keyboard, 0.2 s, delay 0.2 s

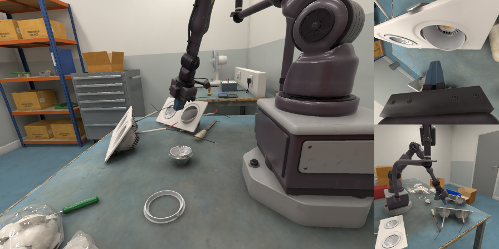R -41 165 691, -28 90 33, 58 44 -69, 0. Camera 272, -2 33 94, 100 5 0

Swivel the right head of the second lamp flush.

> d2 f20 w2
